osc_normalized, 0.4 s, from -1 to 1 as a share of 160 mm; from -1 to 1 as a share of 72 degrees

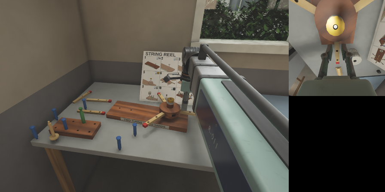R 98 -608 102, 0 0 -100, -14 -99 0, 27. Base. Camera 192 23 494, 13 -86 -49, -99 -15 0

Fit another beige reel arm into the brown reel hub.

[0.456, -0.126, 0.255, 0.005, -0.005, 0.102, 0.37, 0.000, 0.000, 0.000]
